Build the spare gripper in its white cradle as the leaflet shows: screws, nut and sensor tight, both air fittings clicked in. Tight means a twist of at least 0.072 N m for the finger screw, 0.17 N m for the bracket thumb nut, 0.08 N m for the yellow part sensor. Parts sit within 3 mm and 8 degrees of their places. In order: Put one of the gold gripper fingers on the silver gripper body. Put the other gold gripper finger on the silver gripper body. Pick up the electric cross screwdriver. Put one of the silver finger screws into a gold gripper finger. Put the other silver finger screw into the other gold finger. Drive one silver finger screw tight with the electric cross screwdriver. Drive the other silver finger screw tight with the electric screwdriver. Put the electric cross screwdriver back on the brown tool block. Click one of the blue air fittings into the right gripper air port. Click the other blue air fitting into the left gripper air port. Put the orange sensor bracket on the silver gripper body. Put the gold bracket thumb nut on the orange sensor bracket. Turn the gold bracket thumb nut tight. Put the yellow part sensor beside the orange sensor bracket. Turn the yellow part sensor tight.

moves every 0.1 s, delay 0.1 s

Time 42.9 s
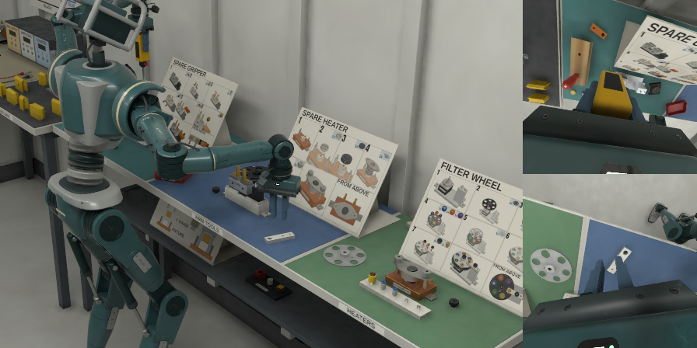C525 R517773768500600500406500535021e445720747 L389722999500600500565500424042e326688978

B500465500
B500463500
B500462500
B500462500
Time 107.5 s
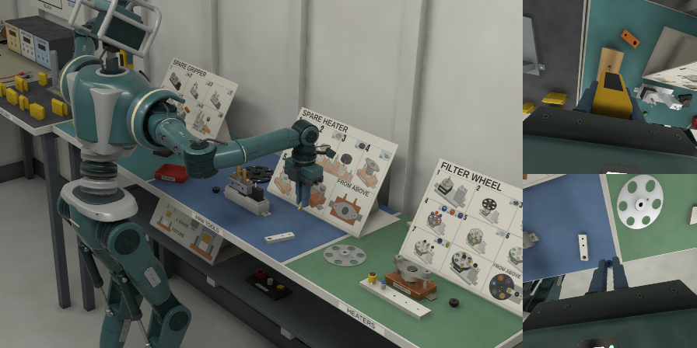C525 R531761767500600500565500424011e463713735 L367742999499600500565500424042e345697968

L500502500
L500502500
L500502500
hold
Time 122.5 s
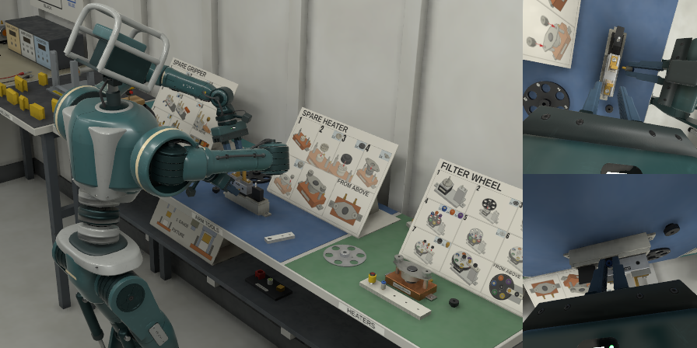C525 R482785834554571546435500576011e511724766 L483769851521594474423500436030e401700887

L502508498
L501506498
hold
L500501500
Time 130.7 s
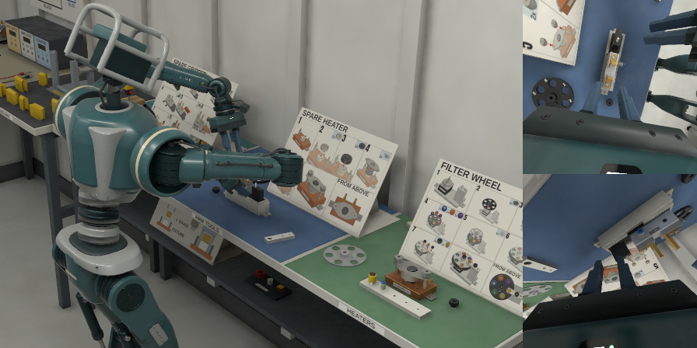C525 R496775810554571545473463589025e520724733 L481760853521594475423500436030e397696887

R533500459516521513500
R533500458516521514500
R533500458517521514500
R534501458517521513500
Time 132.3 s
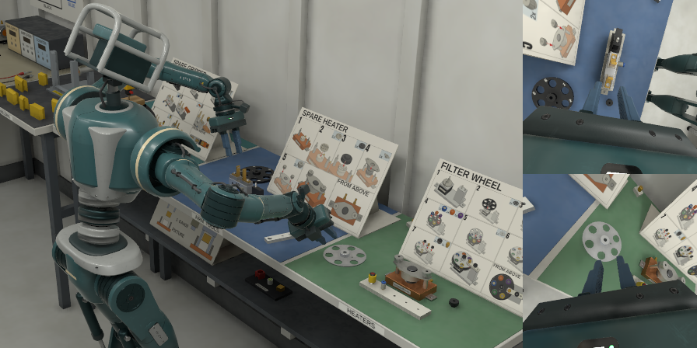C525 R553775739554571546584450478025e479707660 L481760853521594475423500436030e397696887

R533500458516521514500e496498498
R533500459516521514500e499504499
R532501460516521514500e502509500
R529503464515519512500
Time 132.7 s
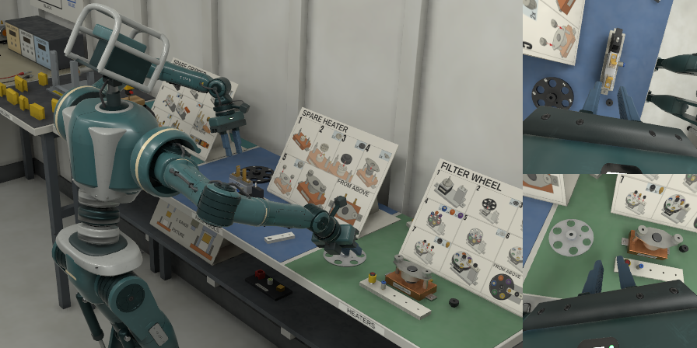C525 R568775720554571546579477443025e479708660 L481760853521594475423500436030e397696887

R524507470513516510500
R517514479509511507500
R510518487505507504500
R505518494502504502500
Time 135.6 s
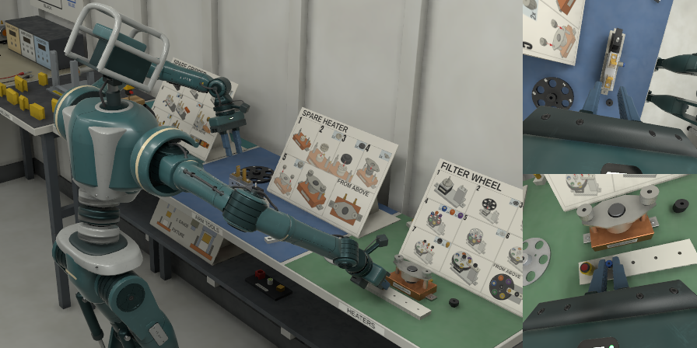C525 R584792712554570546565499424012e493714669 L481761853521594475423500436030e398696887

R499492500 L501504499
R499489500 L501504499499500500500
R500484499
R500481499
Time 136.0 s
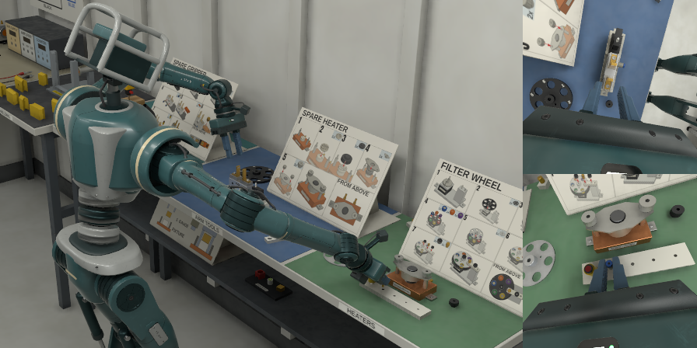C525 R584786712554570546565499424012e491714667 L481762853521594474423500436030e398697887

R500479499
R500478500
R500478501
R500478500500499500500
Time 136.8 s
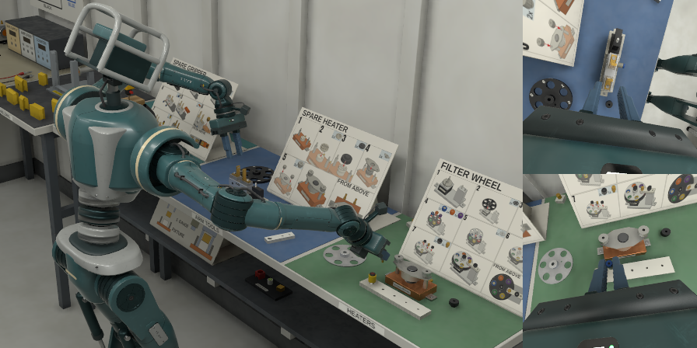C525 R581770716554571545569493428012e485711663 L481762853521594474423500436030e398697887

R472496531488484490500
R468499537486482489500
R466500540486481488500
R466500540485480488500
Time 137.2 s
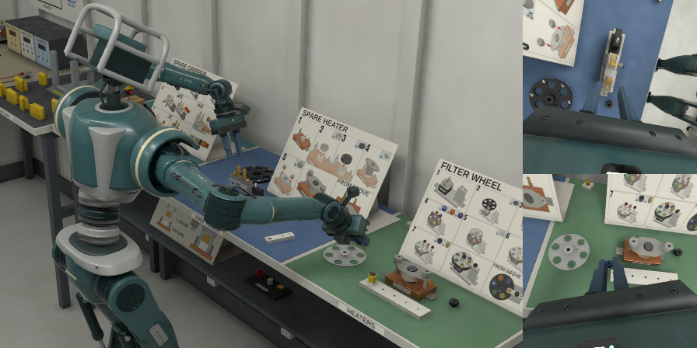C525 R567769731554571545582468452012e482709661 L481762853521594474423500436030e398697887

R465500540485480487500e502501501
R466500540485481487500e506506502
R465500540485481487500
R466500539485481488500
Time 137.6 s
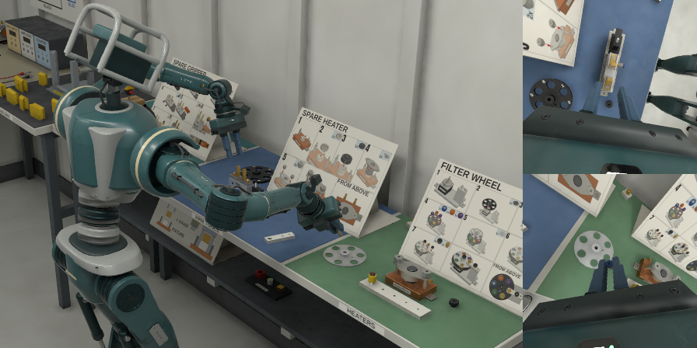C525 R552768749555570545582444488012e484710662 L481762853521594474423500436030e398697887

R466501539485480488500
R466500540485480488500
R466500540485481488500
R466500540485481488500
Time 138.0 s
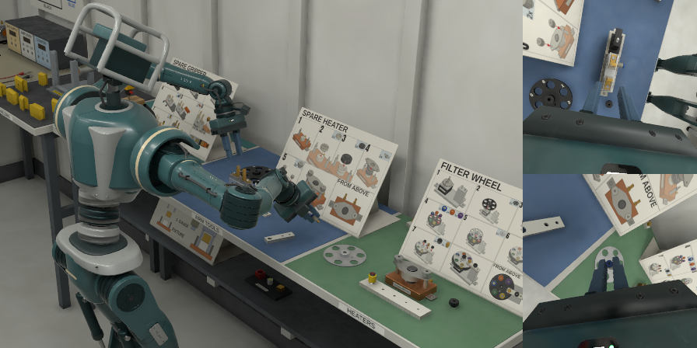C525 R537768767554571545569432525012e494713670 L481762853521594474423500436030e398697887

R465500540485481488500
R465500540485481487500
R466500540485480487500
R466500540485480488500e533511556
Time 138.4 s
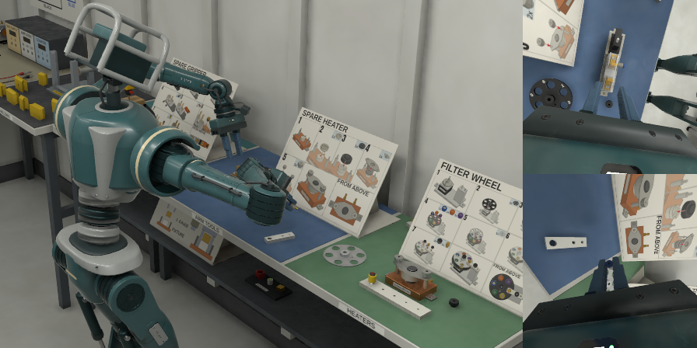C525 R519769786554571546538431562012e509719687 L481762853521594474423500436030e398697887

R465500540485481488500
R465500539485481487500
R465500539485481487500
R466500540485481488500
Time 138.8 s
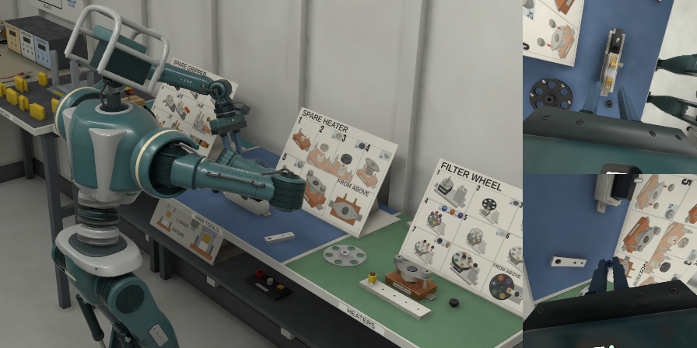C525 R504768804555570545504444583012e520722717 L481762853521594474423500436030e398697887

R466500540484481488500
R465501540485481488500
R465500540485481488500
R464500540485480488500
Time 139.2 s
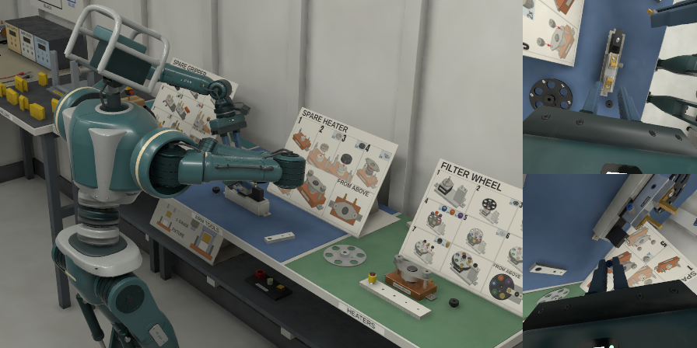C525 R491769819555571545474464589011e519721748 L481762853521594474423500436030e398697887

R464500540485480488500e478480562
R465500539485481488500e474472559
R469503534487483489500
R475507528490486492500
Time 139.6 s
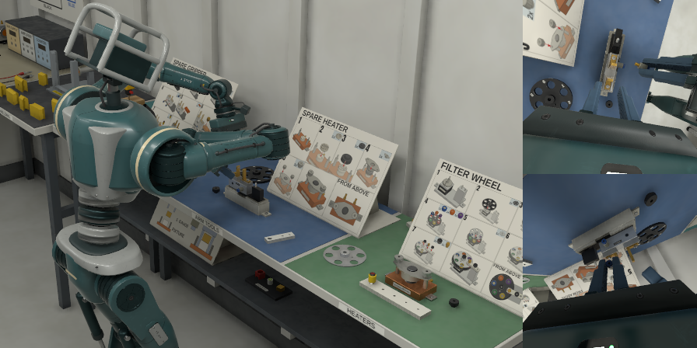C525 R476769836555570545445491583011e507712773 L481762853521594474423500436030e398697887

R484511519493490495500
R491515511496494497500
R497519506
R501520504
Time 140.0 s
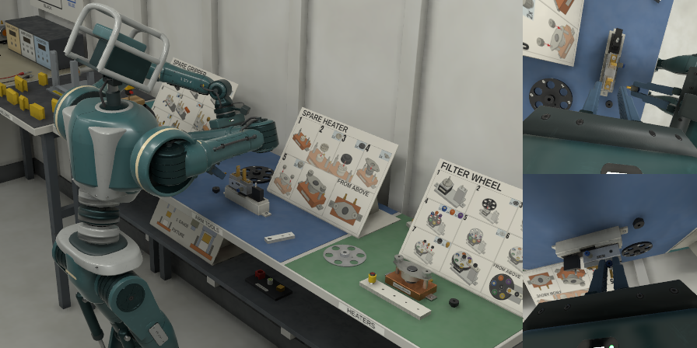C525 R471776842555570545436500577011e502714780 L481762853521594474423500436030e398697887

R504520503500500500500
R505518504
R505515504
R504510504
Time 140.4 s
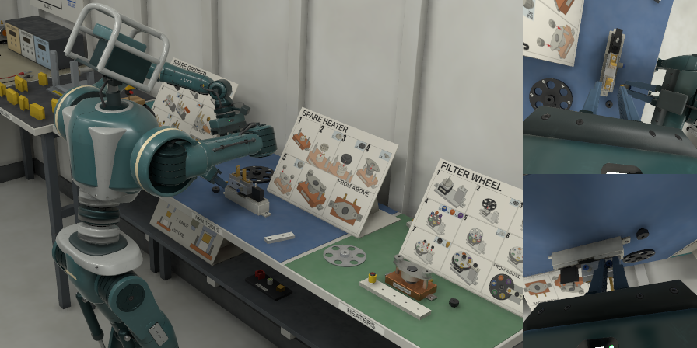C525 R473784844555570545436500577011e501718780 L481762853521594474423500436030e398697887

R502505502
hold
hold
R501500500 L500503499
L501506498501499500500
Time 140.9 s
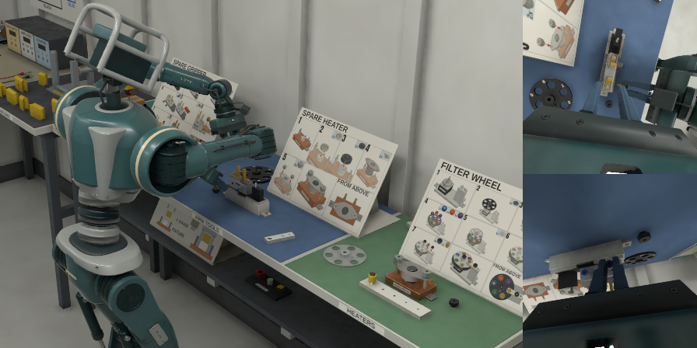C525 R473785844555570545436500577011e501719780 L481762853521594474423500436030e398697887

L502510497
L503512496501500499500
L504513496
L504513496
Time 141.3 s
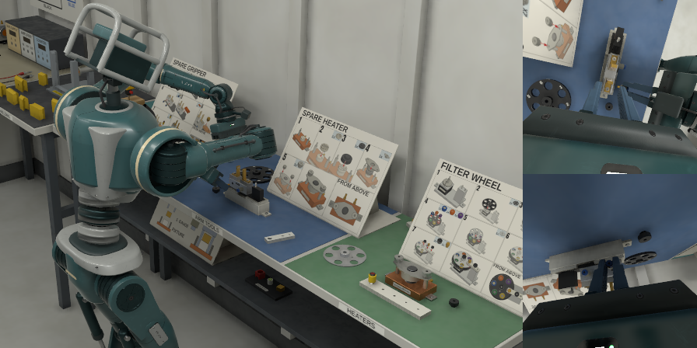C525 R474785844555570545436500577011e501719780 L482767851522594475424501436030e400699887

L503513497
L502511497
L502507498
L501504499
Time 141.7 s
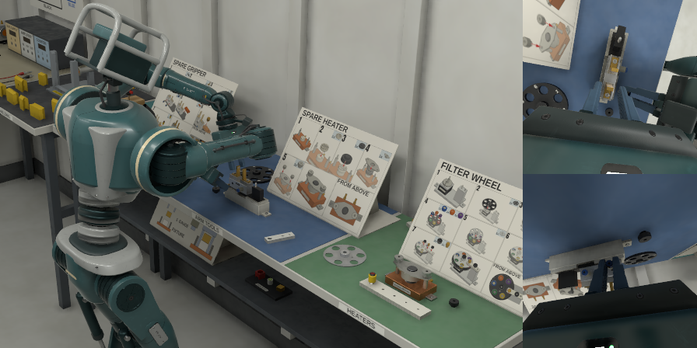C525 R474785844555570545436500577011e501719780 L483772850522594475424501436030e402701886

L500502500
L500501500
L500500500500500500470
L500500500
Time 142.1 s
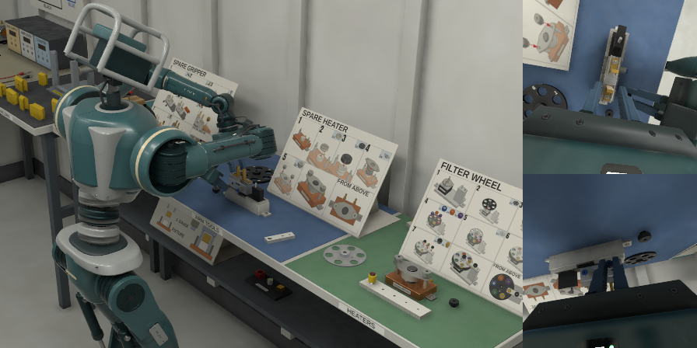C525 R474785844555570545436500577011e501719780 L483773850522594475424501436030e402701886

hold
hold
hold
hold
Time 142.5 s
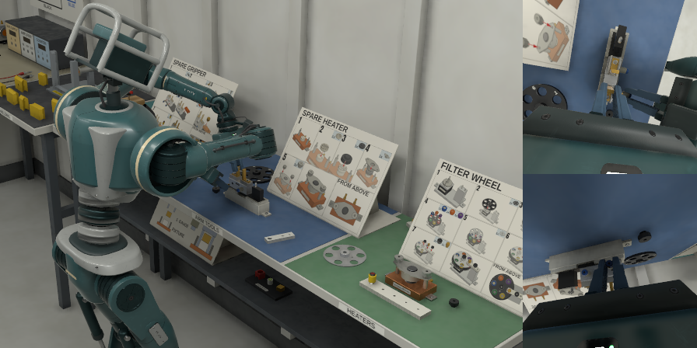C525 R474785844555570545436500577011e501719780 L483773850522594475424501436011e402701886

hold
L500501500
L500503500
L500504500
L500506500
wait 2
R501500501
R503500502
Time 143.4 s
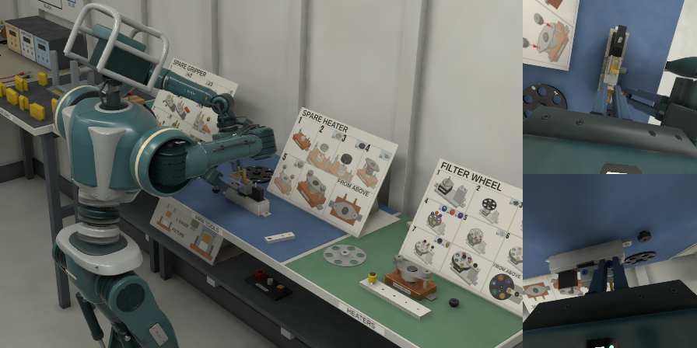C525 R473785844555570545436500577011e501719780 L483773850522594475424501436011e402701886

R505500503499499501500
R506500504
R506500504
R505500504
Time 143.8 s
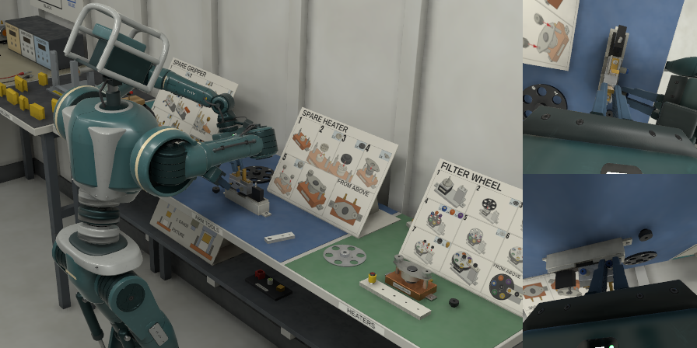C525 R476785846554571545436500576011e502718779 L483773850522594475424501436011e402702886

R504500504
R504501504
R505501504
R506501505
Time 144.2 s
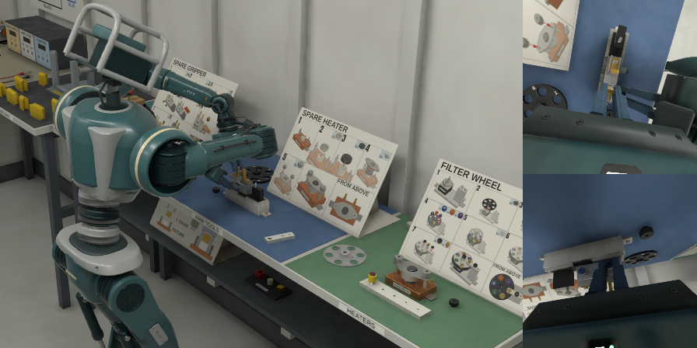C525 R476785846554572545436501576011e502718779 L483773850522594475424501436011e402702886

R507502506
R508502506
R509503507
R510503508
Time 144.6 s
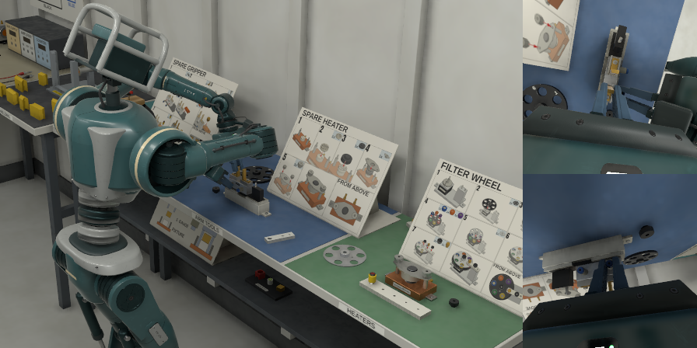C525 R478785848554571545436500576011e503718779 L483773850523594475424501435011e402702886

hold
R508503506
hold
L500506500500500501500
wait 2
R507503505
R506502504
R504502502
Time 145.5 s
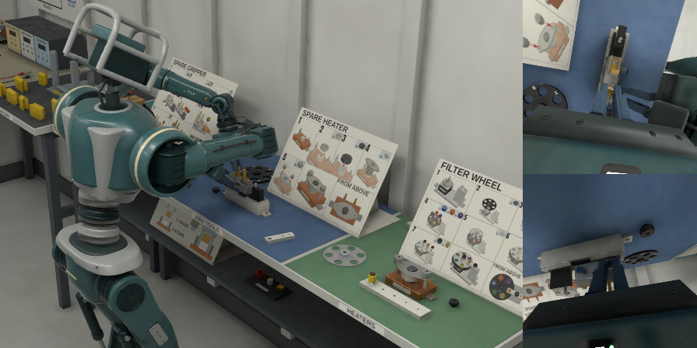C525 R478785848553572545435501576011e503717779 L484773850522594475424501435011e402702886

R502501500
R501500499
R500500498
R499499497
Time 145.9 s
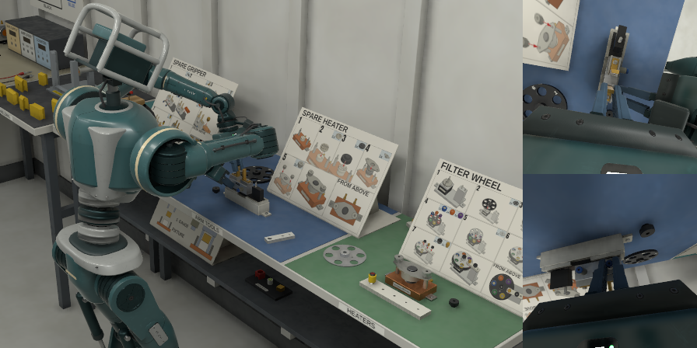C525 R478785847554571545435500576011e503717779 L484773850522594475424501435011e402702886

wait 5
R499500498
R500500498
R501500499500501500514
L500504500
R500500499 L500503500
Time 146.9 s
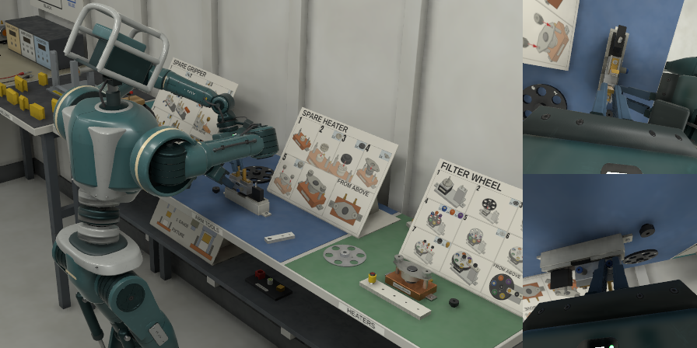C525 R478785847554571545436500577023e503717779 L483773850522594475424501435011e402702886

R498499499 L500501500
R497497498 L500500500501500500519
R495494496
R493490493
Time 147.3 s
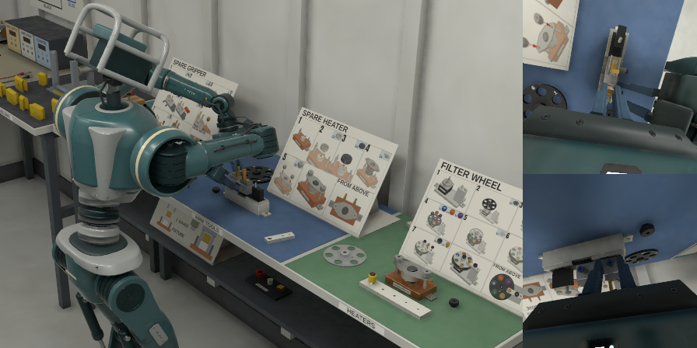C525 R477783846554571545436500577025e503717779 L483773850522594475424501435023e402701886

R490486491 L499498500
R488484489 L499496501
R488485490 L498492502
R490488493 L497488503
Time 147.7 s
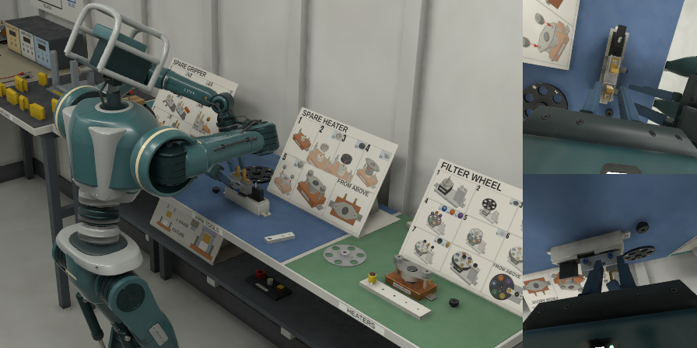C525 R472777842554571545436500577025e503713779 L483771850522594476424501435030e401700886

R494494496 L496483504
L495480506
L496481505
R501500500 L497486504
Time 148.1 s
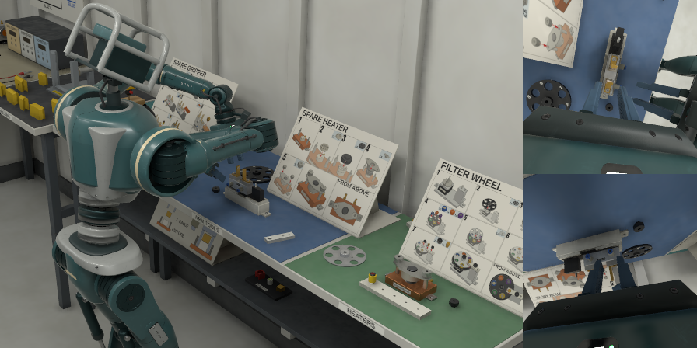C525 R470775841554571545436500577025e502713780 L481764852522594476424501435030e398697887

L499492502
hold
hold
hold
